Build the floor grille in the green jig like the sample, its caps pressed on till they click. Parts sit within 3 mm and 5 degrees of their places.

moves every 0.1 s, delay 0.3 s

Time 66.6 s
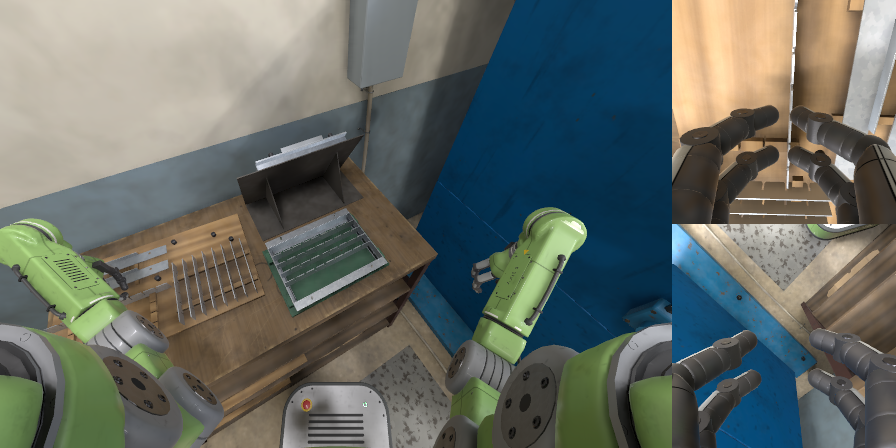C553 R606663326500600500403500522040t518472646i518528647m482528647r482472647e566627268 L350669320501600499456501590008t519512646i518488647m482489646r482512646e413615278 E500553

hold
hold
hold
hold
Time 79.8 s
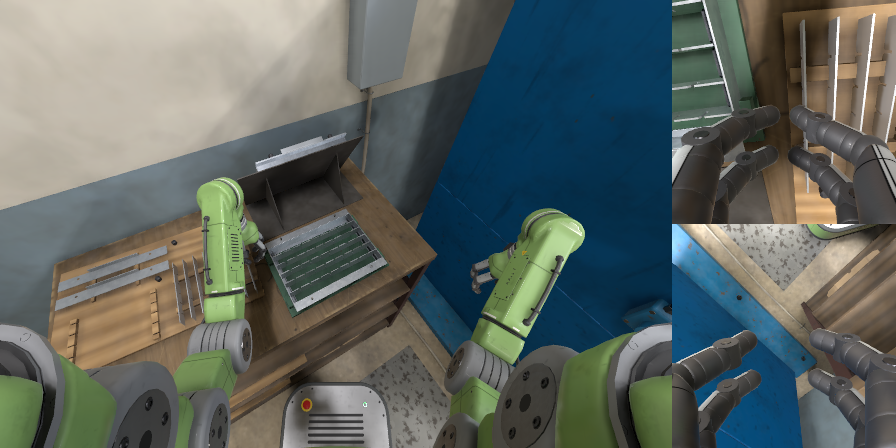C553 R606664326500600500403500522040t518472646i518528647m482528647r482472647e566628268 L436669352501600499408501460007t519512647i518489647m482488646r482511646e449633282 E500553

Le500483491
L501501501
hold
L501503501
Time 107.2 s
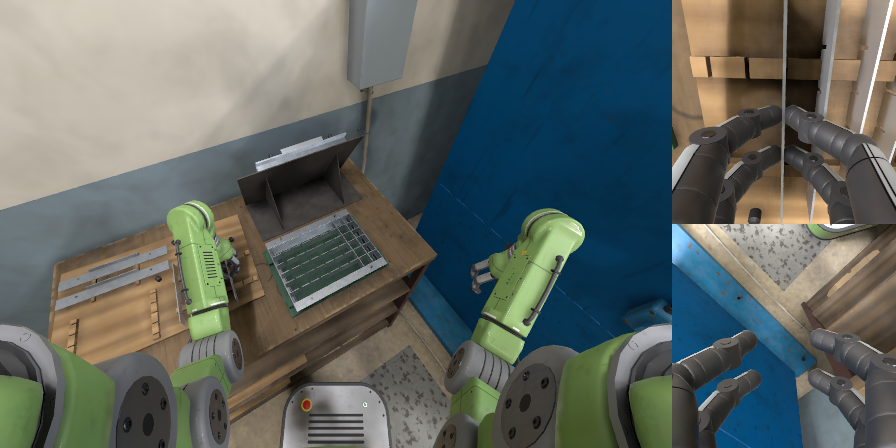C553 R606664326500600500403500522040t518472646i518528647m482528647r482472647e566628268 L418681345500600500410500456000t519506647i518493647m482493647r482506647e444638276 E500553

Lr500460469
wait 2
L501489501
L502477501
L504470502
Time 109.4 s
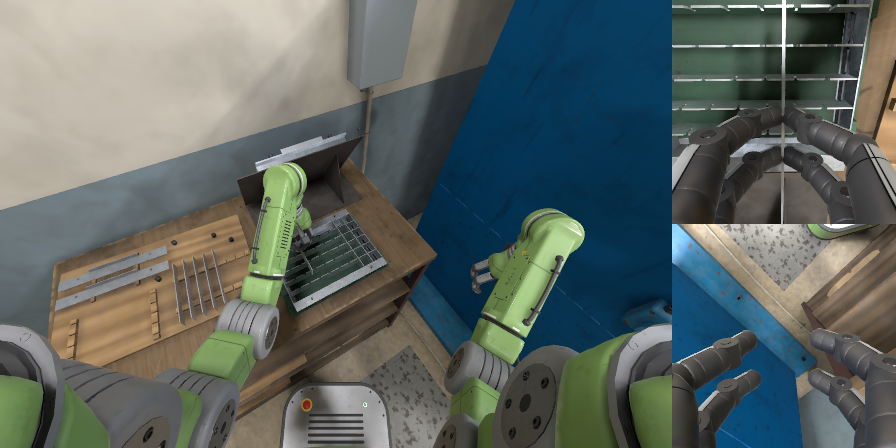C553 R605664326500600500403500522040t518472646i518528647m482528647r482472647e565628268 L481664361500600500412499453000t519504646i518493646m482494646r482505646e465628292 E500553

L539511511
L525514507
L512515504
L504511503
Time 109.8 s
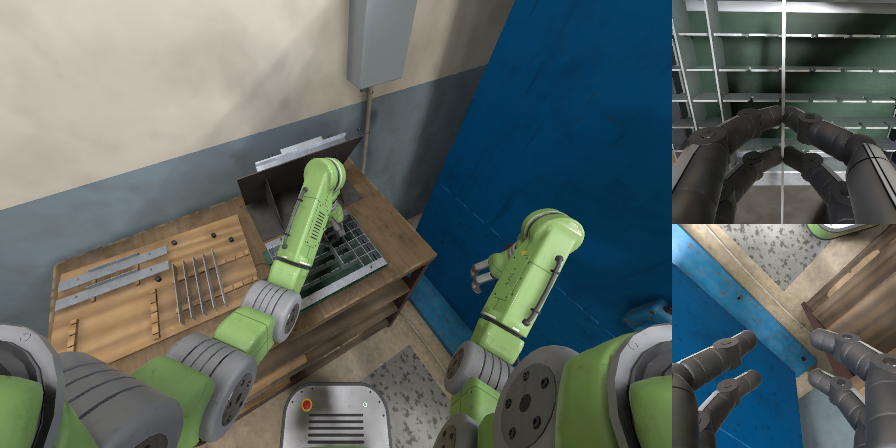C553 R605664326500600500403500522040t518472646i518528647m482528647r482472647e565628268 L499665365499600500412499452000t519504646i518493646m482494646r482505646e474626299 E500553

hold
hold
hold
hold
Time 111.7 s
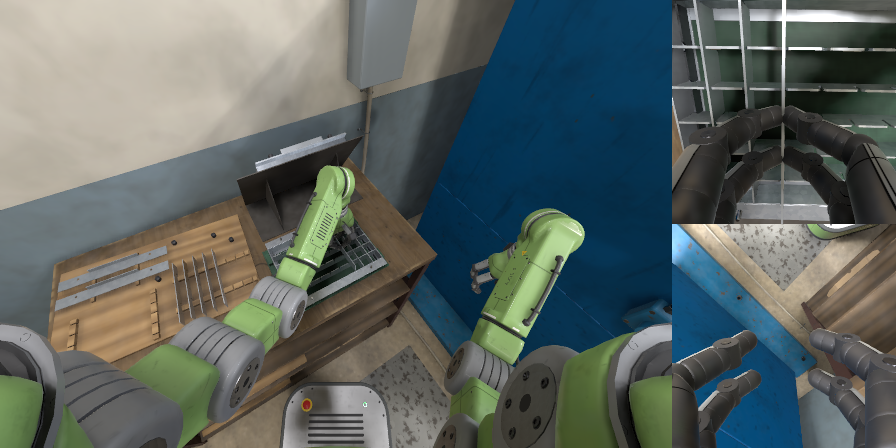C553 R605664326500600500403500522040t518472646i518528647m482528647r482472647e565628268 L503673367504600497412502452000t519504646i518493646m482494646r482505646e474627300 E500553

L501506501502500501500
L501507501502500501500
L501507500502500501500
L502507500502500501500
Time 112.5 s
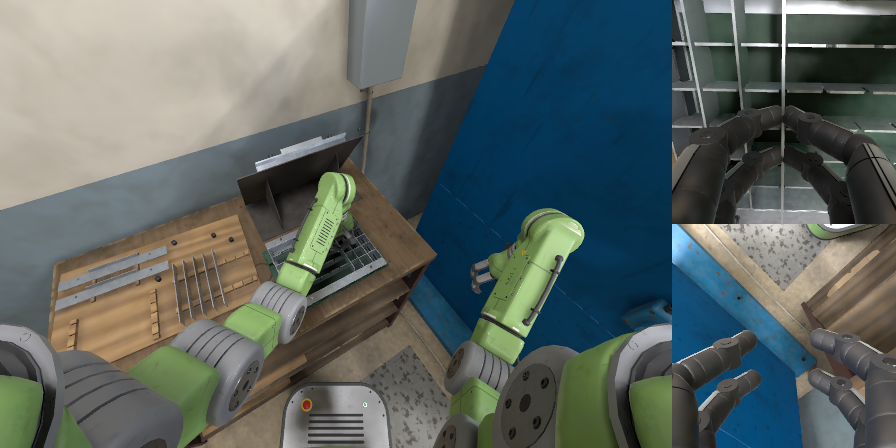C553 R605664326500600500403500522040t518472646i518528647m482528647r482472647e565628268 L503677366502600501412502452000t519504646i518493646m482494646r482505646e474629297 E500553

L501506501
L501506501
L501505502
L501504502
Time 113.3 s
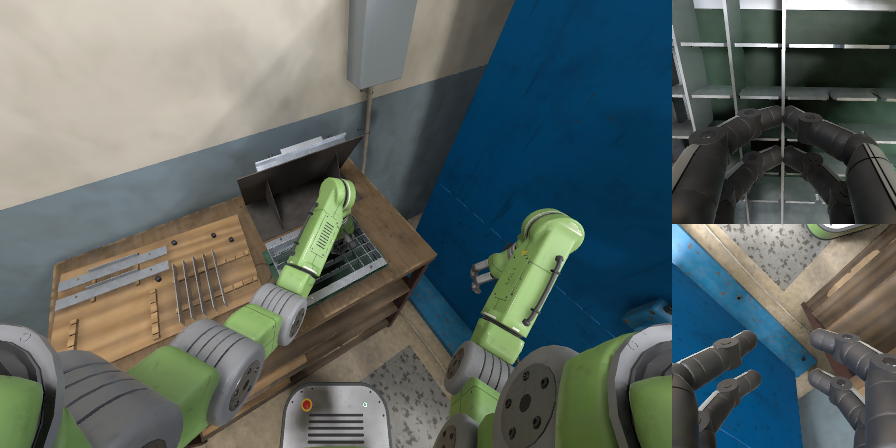C553 R605664326500600500403500522040t518472646i518528647m482528647r482472647e565628268 L504681366502600501412502452000t519504646i518493646m482494646r482505646e474629297 E500553

Lt500480488i500530481m500531480r500470480
L501502501t500494497i500510496m500510496r500490496
Lt500501500i500499500m500499500r500501500
Lt500501500i500499500m500499500r500501500
Lt500501500i500499500m500499500r500501500
Lt500502499i500499499m500499499r500501499
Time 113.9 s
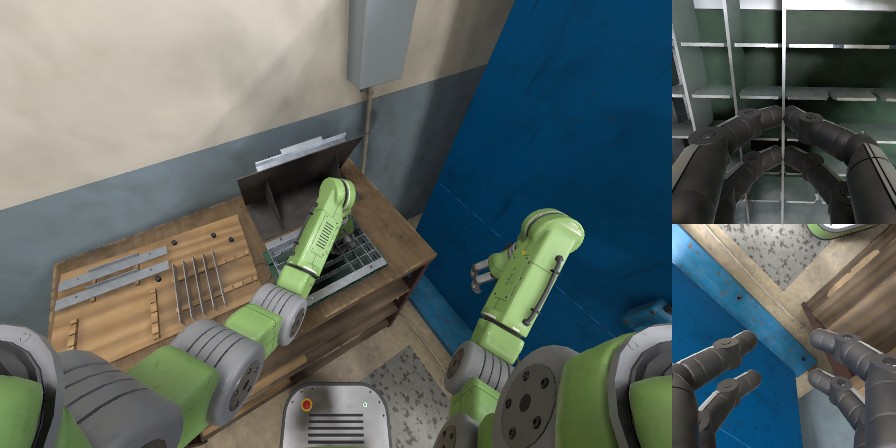C553 R605664326500600500403500522040t518472646i518528647m482528647r482472647e565628268 L503680366502600502412503452000t519506646i518492647m482492647r482507647e474629297 E500553

Lt500503499i500497499m500497499r500503499
hold
L501495501i500498500m500498500r500502500
L501482501t500501501r500502501
L493475500t500502501i500500501
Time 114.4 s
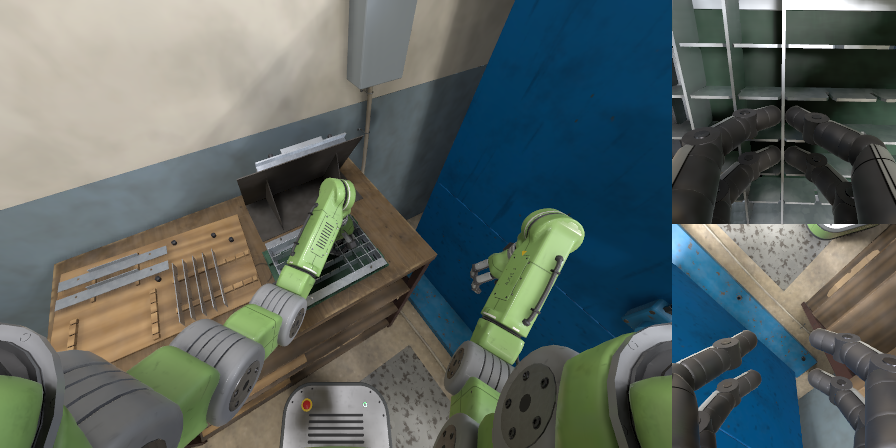C553 R605664326500600500403500522040t518472646i518528647m482528647r482472647e565628268 L503681366502600501412502452005t519510645i518489646m482489646r482510646e474629297 E500553

L479475496499501501500m500499501
L465481492r500501500
L455491490
L449499488
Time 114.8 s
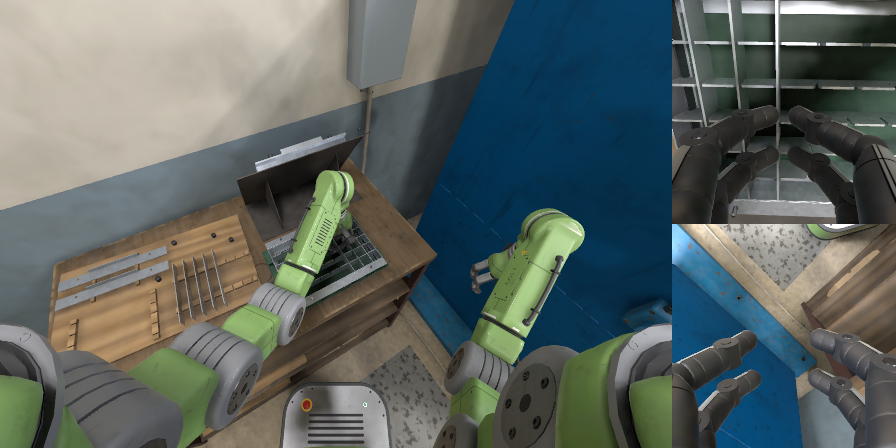C553 R605664326500600499403500522040t518472646i518528647m482528647r482472647e565628268 L499671365502600502412502452007t519511646i518488646m482489646r482511647e472629296 E500553

L447502487499501501500
L446502487
L446502487
L446502487499501502500
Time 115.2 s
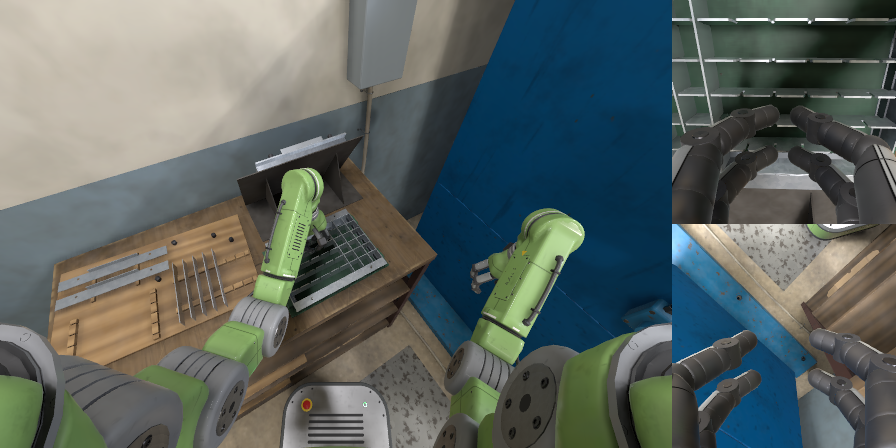C553 R605664326500600500403500522040t518472646i518528647m482528647r482472647e565628268 L475668359502600502412503453007t519512646i518488647m482488647r482512646e463633290 E500553

L446502487
L446502487
L446502487499501501500
L446502487
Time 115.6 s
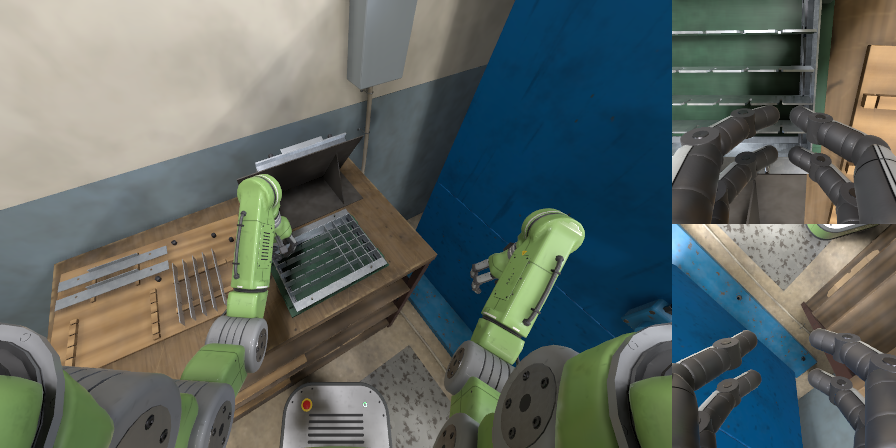C553 R606664326500600500403500522040t518472646i518528647m482528647r482472647e565628268 L454668354501600501411502454007t519512646i518488647m482488647r482512646e454634283 E500553

L446502487
L448502487
L451503488499501502500
L460506490
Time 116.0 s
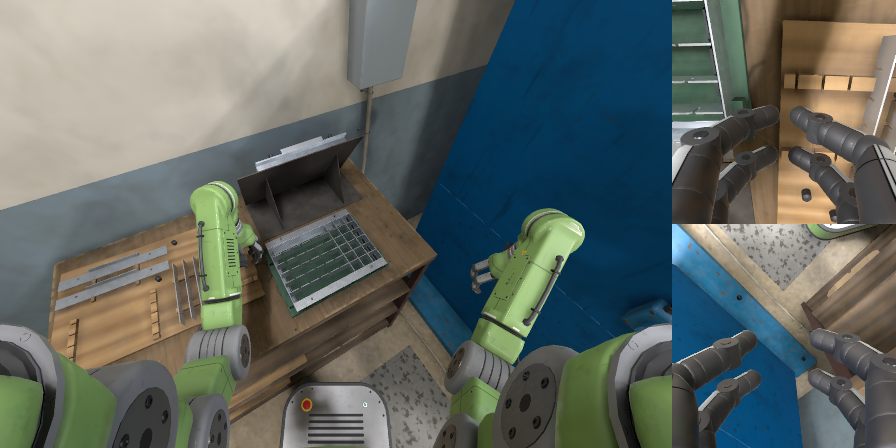C553 R606664326500600500403500522040t518472646i518528647m482528647r482472647e566628268 L431668347501600501411502455007t519512646i518488647m482488647r482512646e447633278 E500553

L473509494
L486508497
hold
L500501501
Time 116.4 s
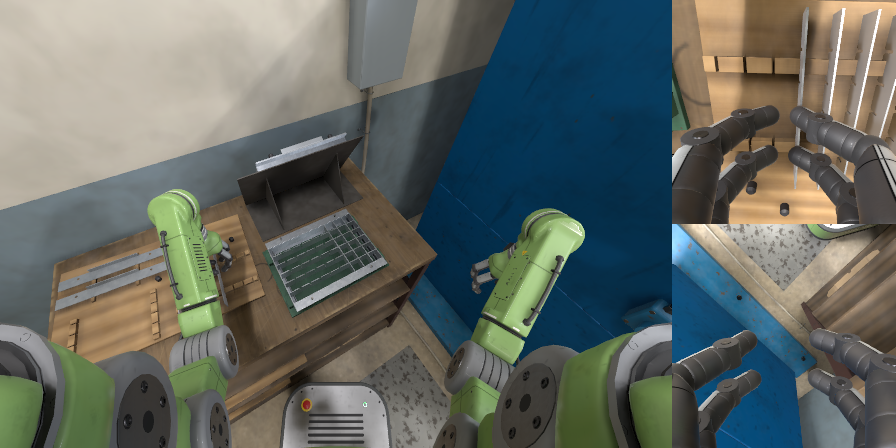C553 R606664326500600500403500522040t518472646i518528647m482528647r482472647e566628268 L413671343500600500410501456007t519512646i518488647m482488647r482512646e443634277 E500553

hold
hold
hold
hold
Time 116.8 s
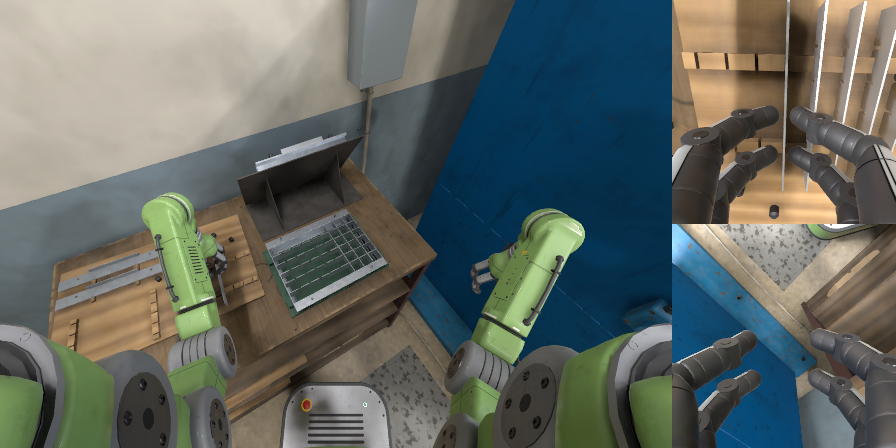C553 R606664326500600500403500522040t518472646i518528647m482528647r482472647e566628268 L412671343500600500410500456007t519512646i518488647m482488647r482512646e442634277 E500553

L501500500
Le500481494
Le500481494
Le500481495
Le500481495
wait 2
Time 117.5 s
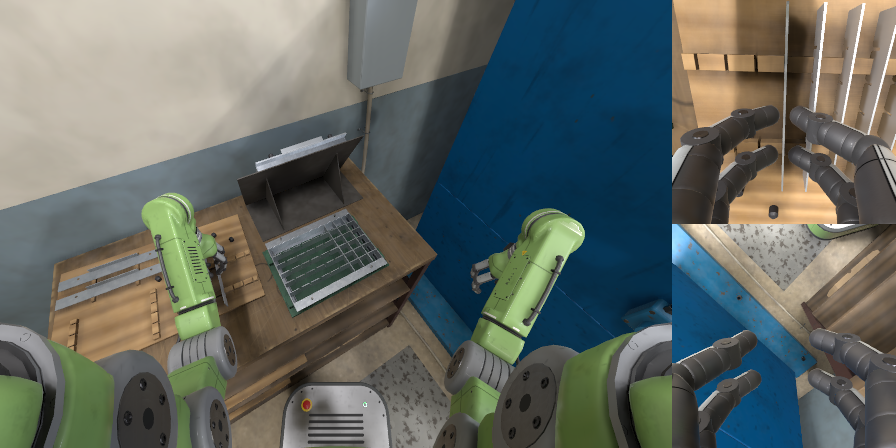C553 R606664326500600500403500522040t518472646i518528647m482528647r482472647e566628268 L412671342500600500410500456007t519512646i518488647m482488647r482512646e442634277 E500553

L501510501
L501519501
L501521501e500506496
L500518502e500503495
L501514501500500500500
L501509501
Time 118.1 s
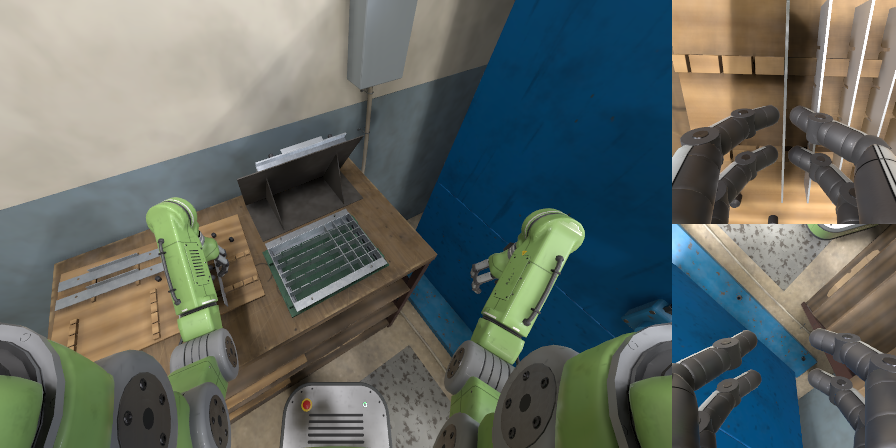C553 R606664326500600500403500522040t518472646i518528647m482528647r482472647e566628268 L412677342500600500410500456007t519512646i518488647m482488647r482512646e442636276 E500553

hold
L501502500
hold
Lt500496500i500505500m500505500r500495500
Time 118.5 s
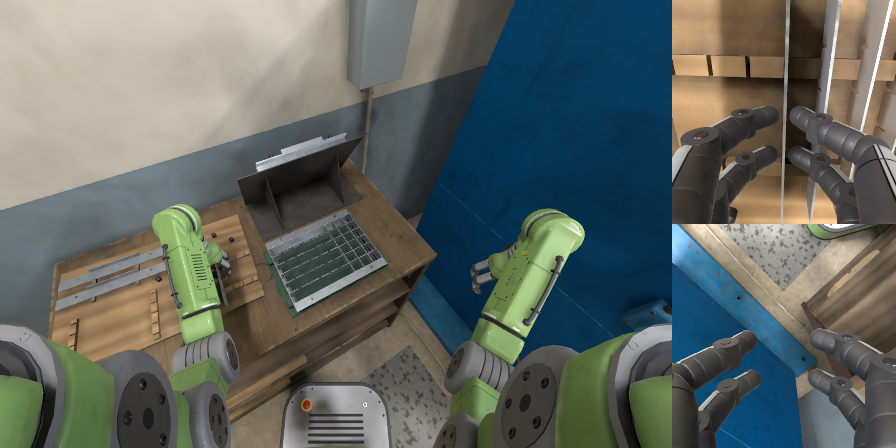C553 R606664326500600500403500522040t518472646i518528647m482528647r482472647e566628268 L412681342500600500410500456007t519512646i518488647m482488647r482512646e443637275 E500553

hold
Lt500496500i500505500m500505500
Lt500496500i500505500m500505500r500495500
Lt500499500i500502499m500502499r500498499
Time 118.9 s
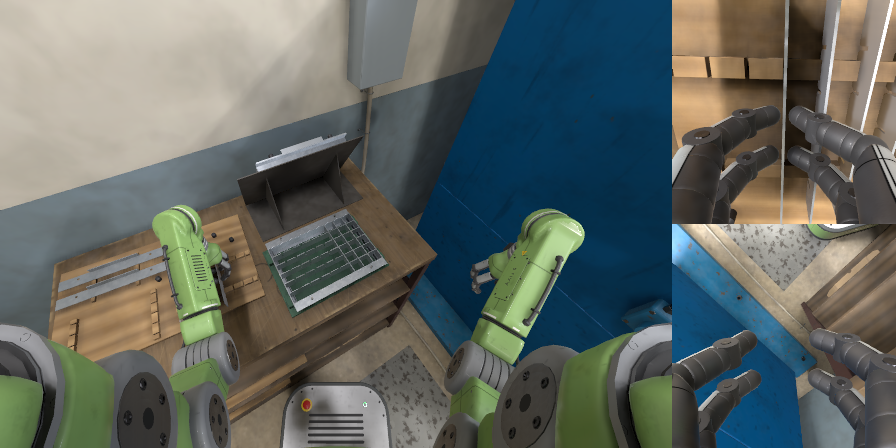C553 R606664326500600500403500522040t518472646i518528647m482528647r482472647e566628268 L412681342500600500410500456002t519509646i518491647m482491647r482509647e443637275 E500553

Lt500489494i500518490m500518490r500482490
Lt500478486i500533477m500533478r500467478
Lt500471480i500541467m500541468r500459468
Li500540469m500540469r500461470
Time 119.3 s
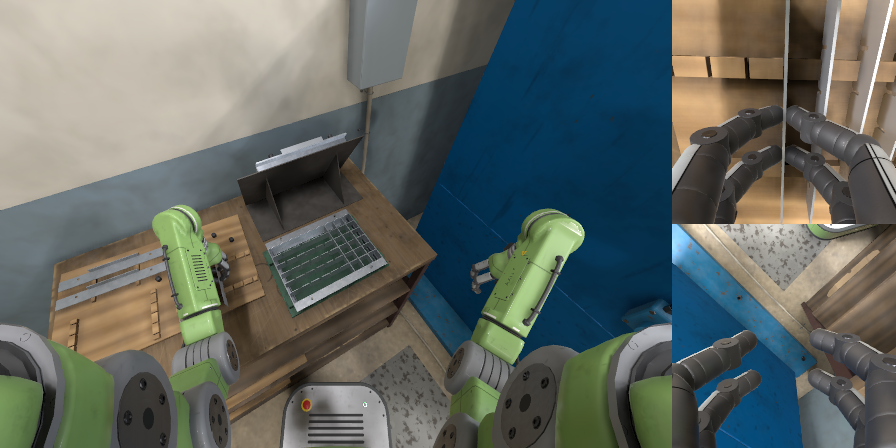C553 R606664326500600500403500522040t518472646i518528647m482528647r482472647e566628268 L412681342500600500410500456000t519507646i518494646m482494646r482506646e443637275 E500553

Lt500473482
hold
L501496501
L501486501
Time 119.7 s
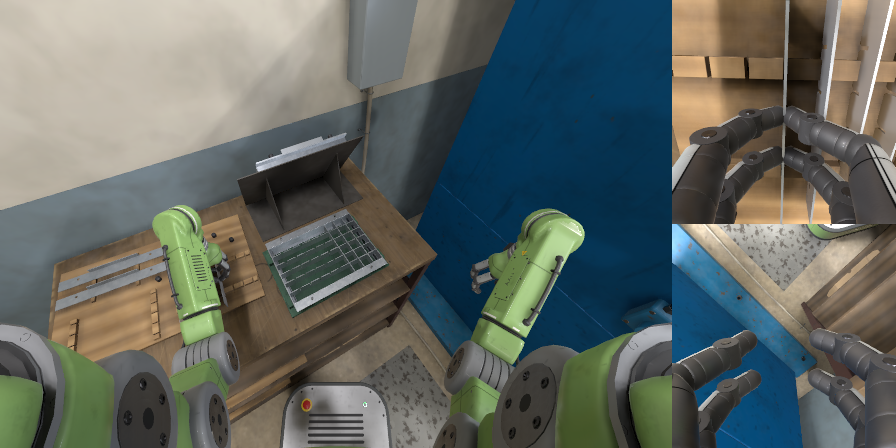C553 R606664326500600500403500522040t518472646i518528647m482528647r482472647e566628268 L412681342500600500410500456000t519505645i518494646m482494646r482505645e443637275 E500553

L502476502
L505469503
L513469504
L527475507499499500500
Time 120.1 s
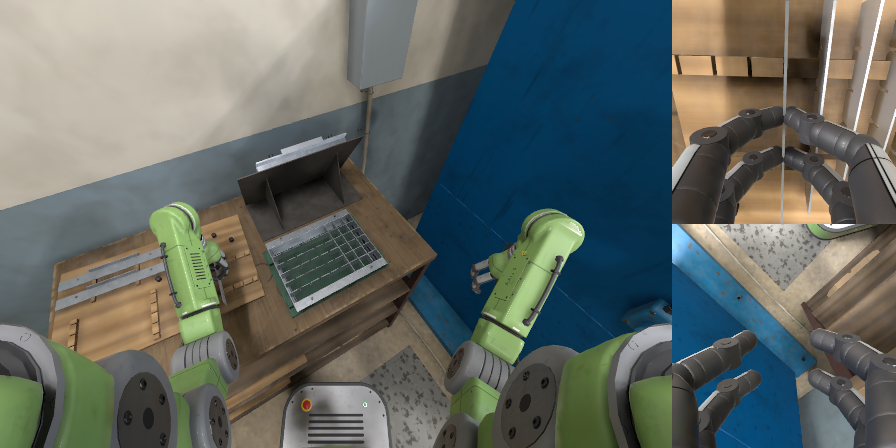C553 R606664326500600499403500522040t518472646i518528647m482528647r482472647e566628268 L412673342500600500410500456000t519505645i518494646m482494646r482505645e443635276 E500553

L539485510
L546493512
L550498513500499500500
L551500514
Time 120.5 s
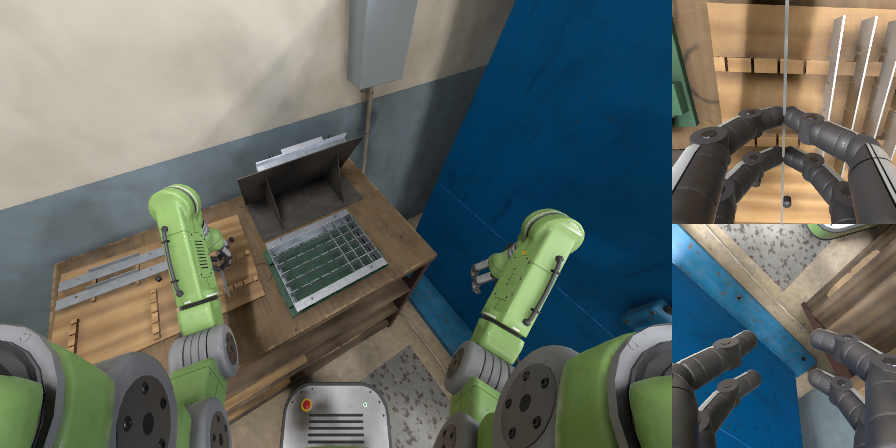C553 R606664326500600500403500522040t518472646i518528647m482528647r482472647e566628268 L424664345499600500411499455000t519505645i518494646m482494646r482505645e445630278 E500553

L551501513500499499500
L551501513500499499500
L551501513500499499500
L551501513500499499500
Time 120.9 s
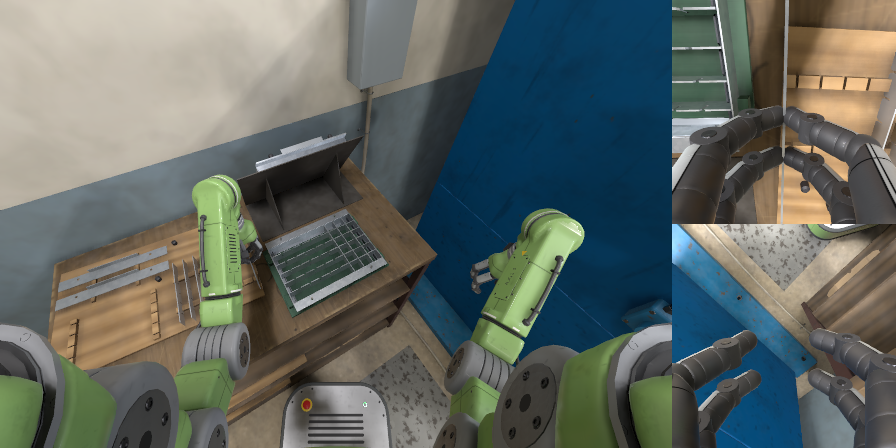C553 R606664326500600499403500522040t518472646i518528647m482528647r482472647e565628268 L446664350499600500411499454000t519505645i518494646m482494646r482505645e451629280 E500553

L551501513
L550501513500499499500
L551501514
L550502514501499499500
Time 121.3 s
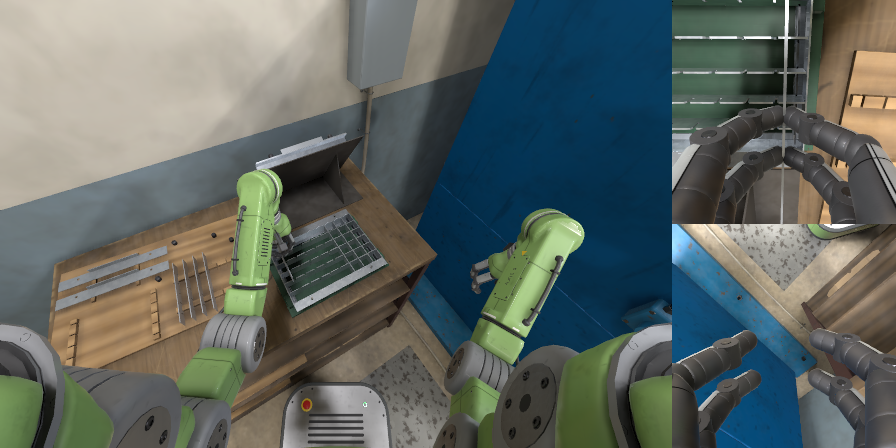C553 R606664326500600500403500522040t518472646i518528647m482528647r482472647e565628268 L465664355499600500412499453000t519505645i518494646m482494646r482505645e458629285 E500553

L548503513
L544507511500499500500
L535512509
L521516506
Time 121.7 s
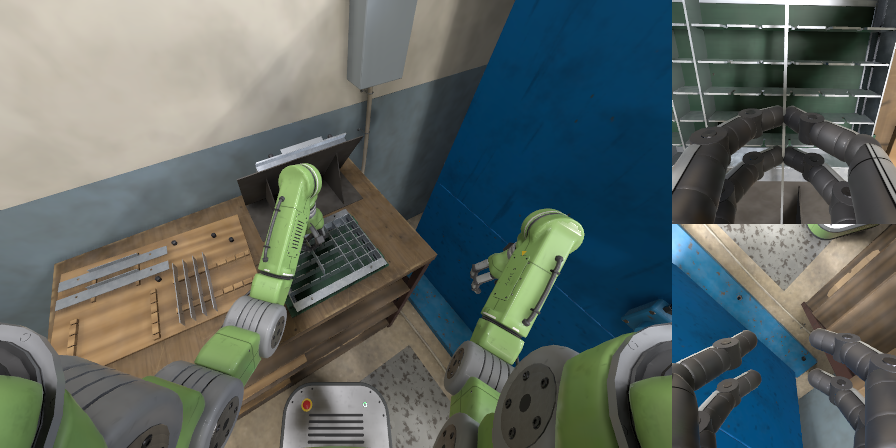C553 R605664326500600500403500522040t518472646i518528647m482528647r482472647e565629268 L489664360499600500413499451000t519505645i518494646m482494646r482505645e467628292 E500553

L508515504
L502509502501500499500
hold
hold
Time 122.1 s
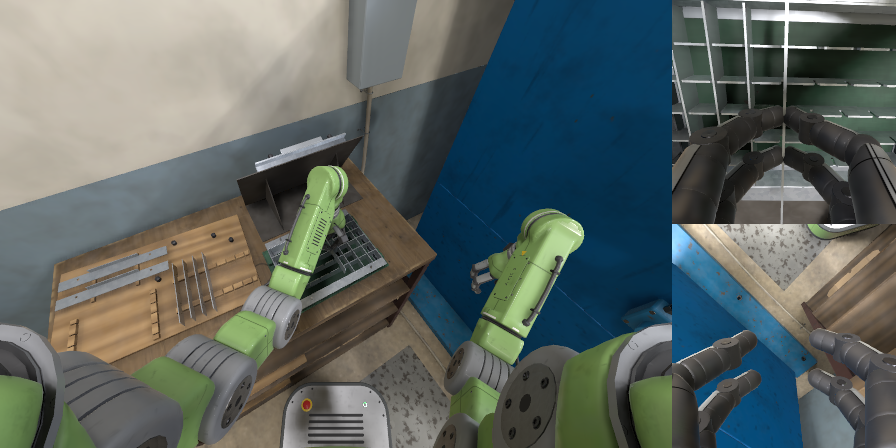C553 R605664326500600500403500522040t518472646i518528647m482528647r482472647e565628268 L496670362499600499413499451000t519505645i518494646m482494646r482505645e471629295 E500553

hold
hold
hold
L501502502
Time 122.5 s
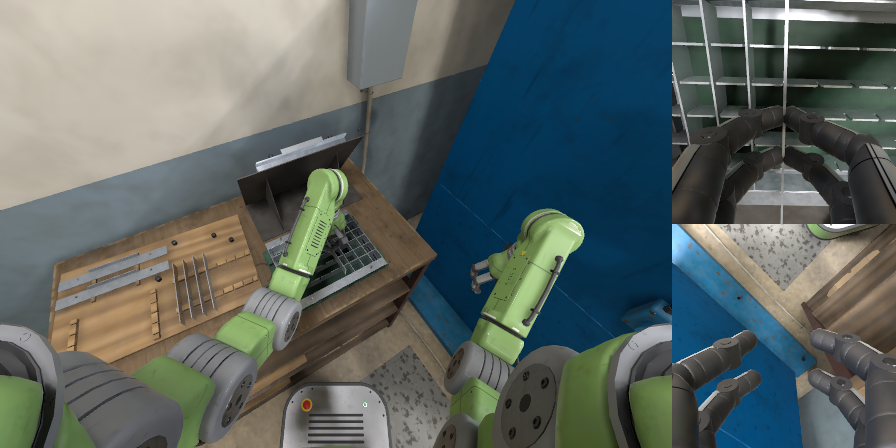C553 R605664326500600500403500522040t518472646i518528647m482528647r482472647e565628268 L496670362500600500413500451000t519505645i518494646m482494646r482505645e471629295 E500553

hold
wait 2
L501503501499500498500
L501505501498500496500
L501507501498500497500
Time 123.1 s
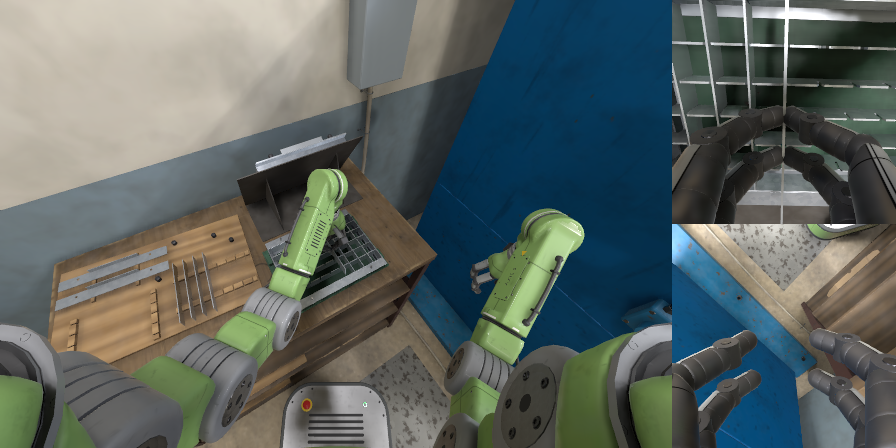C553 R605664326500600500403500522040t518472646i518528647m482528647r482472647e565628268 L496670362500600500413500451000t519505645i518494646m482494646r482505645e471629295 E500553

L501507502498500498500
L501506502
L501506502500500500500
L500505503
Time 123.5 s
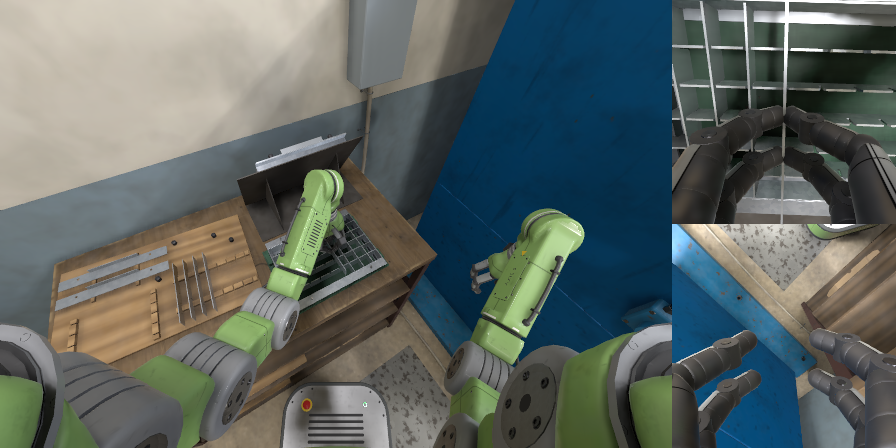C553 R605664326500600500403500522040t518472646i518528647m482528647r482472647e565628268 L497672362504600497413502451000t519505645i518494646m482494646r482505645e470630295 E500553

L499504504
L500504503
L500505503501500501500
L501506502502500501500
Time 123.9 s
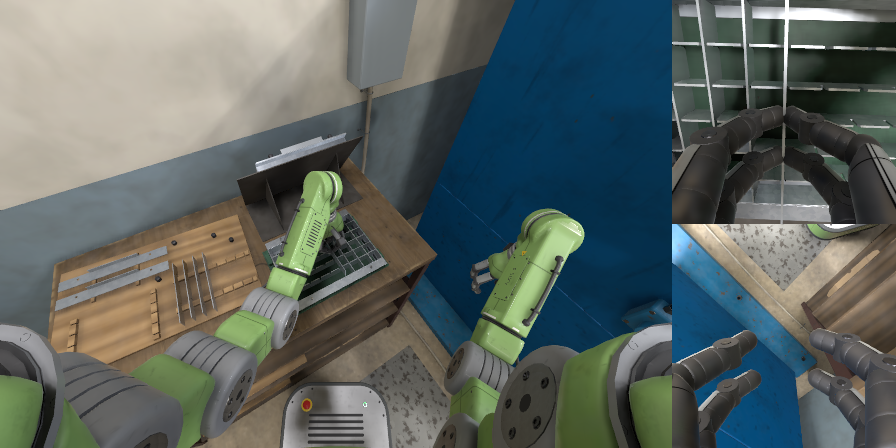C553 R605664326500600500403500522040t518472646i518528647m482528647r482472647e565628268 L496674363504600497413502451000t519505645i518494646m482494646r482505645e470630295 E500553

L501506501502500501500
L501507501502500501500
L501507501
L501507501501500501500
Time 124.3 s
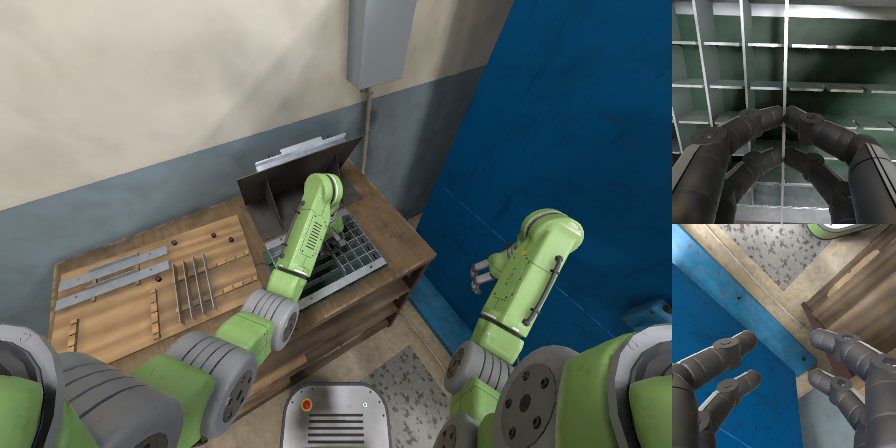C553 R605664326500600500403500522040t518472646i518528647m482528647r482472647e565628268 L496676363503600500413503451000t519505645i518494646m482494646r482505645e470631294 E500553

L501507501
L501507501
L502507501
L502507501
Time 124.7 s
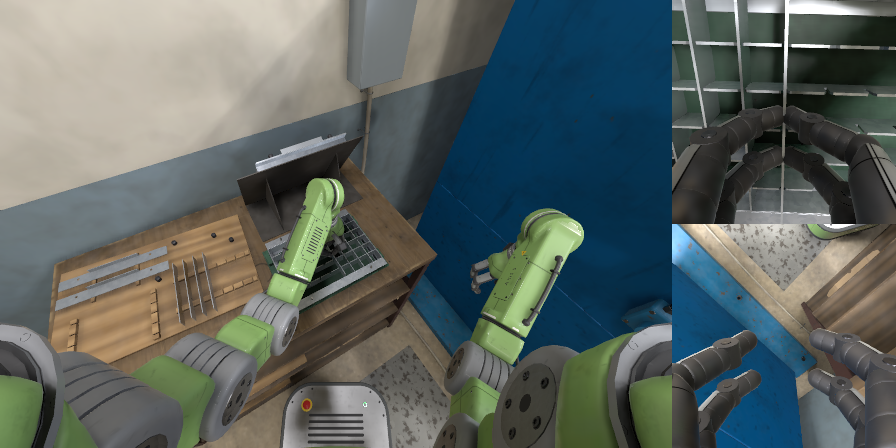C553 R605664326500600500403500522040t518472646i518528647m482528647r482472647e565628268 L496678362502600501413502451000t519505645i518494646m482494646r482505645e470632293 E500553

L501506502
L501505502
L501505501
L501504501
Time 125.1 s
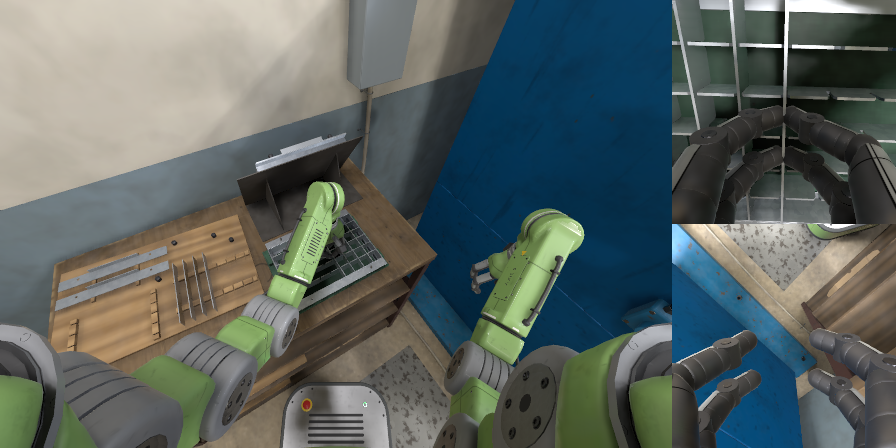C553 R605664326500600500403500522040t518472646i518528647m482528647r482472647e565628268 L496680362502600501413502451000t519505645i518494646m482494646r482505645e470633292 E500553

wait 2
Lt500482490i500528483m500528483r500472483
L501502501t500496498i500507497m500507497r500493497
Lt500501500i500499500m500499500r500501500
Lt500501500i500499500m500499500r500501500
Lt500501500i500499500m500499500r500501500
Lt500502500i500499500m500499500r500501500
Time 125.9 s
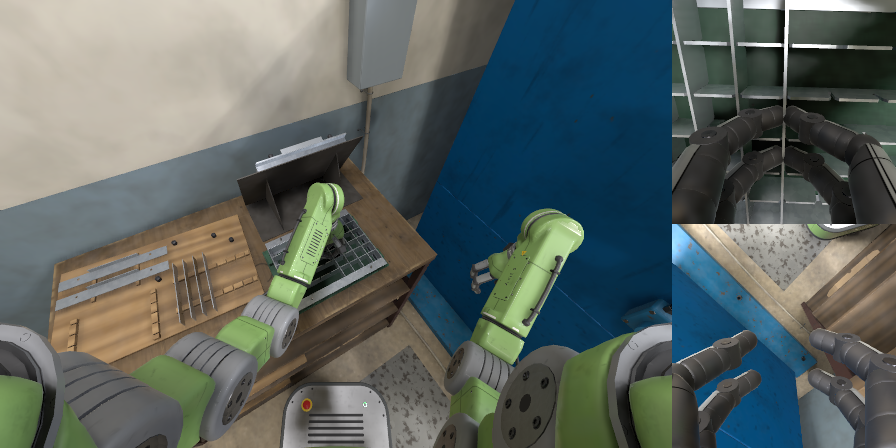C553 R605664326500600500403500522040t518472646i518528647m482528647r482472647e565628268 L496681362502600501413502451000t519507646i518492646m482492646r482507646e470633292 E500553

L501500501i500499499m500499499
L501489501t500501499r500501499
L498477501t500499499
L486474498500501500500t500499500i500499500m500499500r500501500
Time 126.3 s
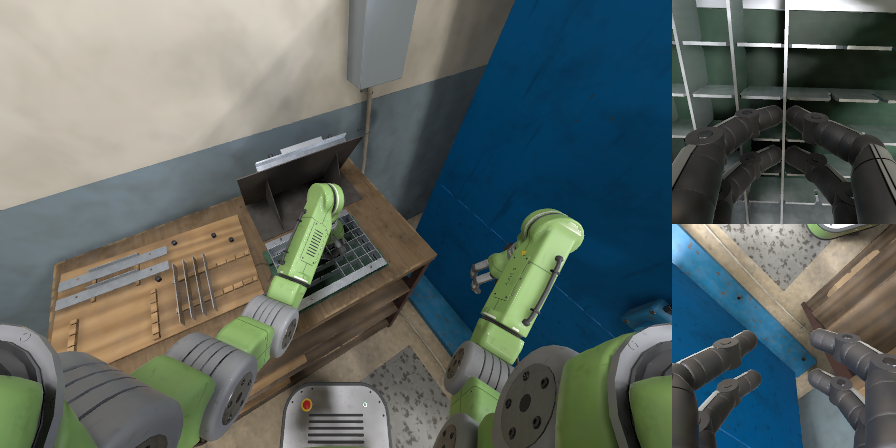C553 R605664326500600500403500522040t518472646i518528647m482528647r482472647e565628268 L496681362502600501413502451002t519509646i518491646m482491646r482509646e470633292 E500553

L473477494t500501501i500498501m500498501r500502501
L460486491499501501500t500502501i500498501m500498501r500502501
L451495489t500503501i500498501m500498501r500502501
L447500488499501501500
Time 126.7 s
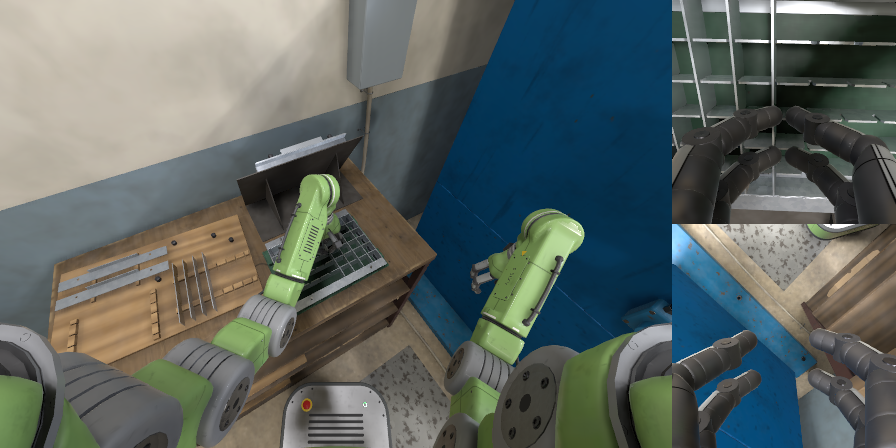C553 R605664326500600500403500522040t518472646i518528647m482528647r482472647e565628268 L488669360502600502413503452003t519509645i518490646m482490646r482510646e467632291 E500553

L447502488
L447502488499501501500r500501500
L446502488
L446502487499501502500
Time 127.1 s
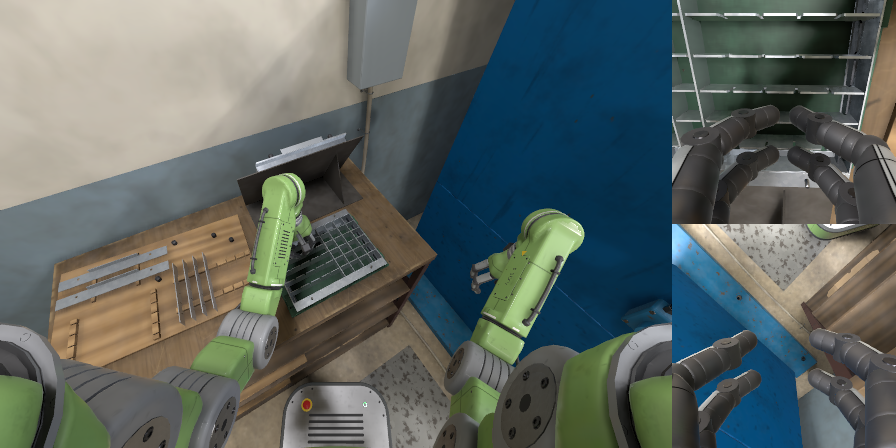C553 R606664326500600500403500522040t518472646i518528647m482528647r482472647e565628268 L465668354502600502412503453007t519511646i518489647m482489646r482511647e458634284 E500553

L447502487
L446502487499501502500
L446501487
L446501487499501501500
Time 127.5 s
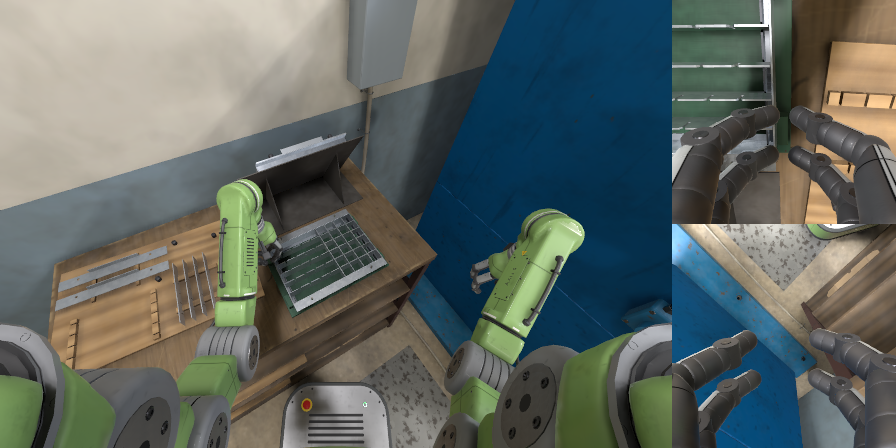C553 R606664326500600500403500522040t518472646i518528647m482528647r482472647e565628268 L442668349501600501411502454007t519512646i518489647m482489646r482512646e451634279 E500553

L447502488499501501500
L450503488
L455503489
L467507492499501502500
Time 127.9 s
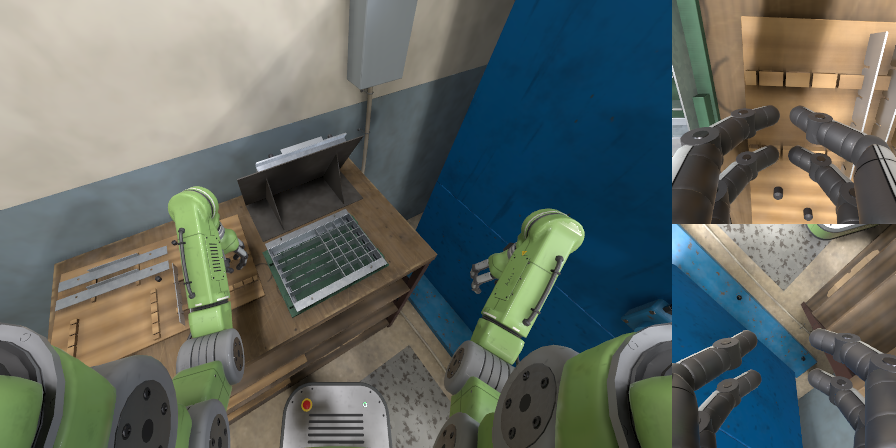C553 R606664326500600500403500522040t518472646i518528647m482528647r482472647e566628268 L421669343501600500411501455007t519512646i518489647m482489646r482512646e445633276 E500553

L480509496
L492506499500500501500
hold
L501500501
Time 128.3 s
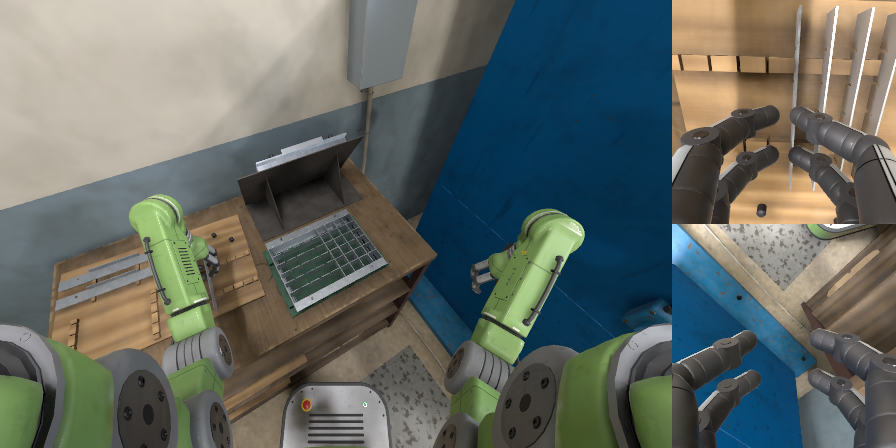C553 R606664326500600500403500522040t518472646i518528647m482528647r482472647e566628268 L405671339500600500410500456007t519512646i518489647m482489646r482512646e441633276 E500553

hold
L501501501
hold
L501506501
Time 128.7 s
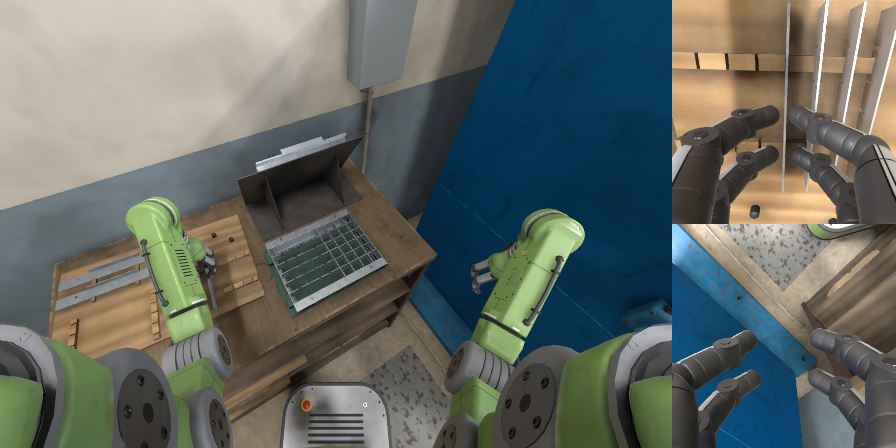C553 R606664326500600500403500522040t518472646i518528647m482528647r482472647e566628268 L405671339500600500410500456007t519512646i518489647m482489646r482512646e440633276 E500553

L500514501
L501519501
L501519501
L501516501
L501511501
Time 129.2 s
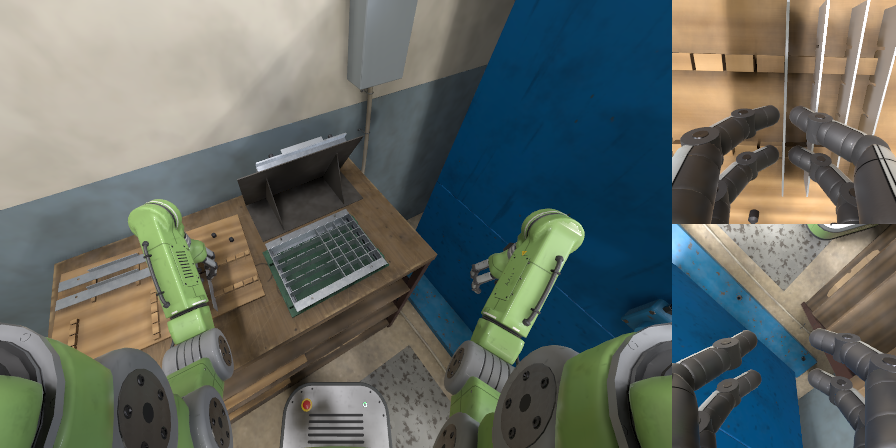C553 R606664326500600500403500522040t518472646i518528647m482528647r482472647e566628268 L405676339500600500410500456007t519512646i518489647m482489646r482512646e441635275 E500553

L501507501
hold
hold
hold
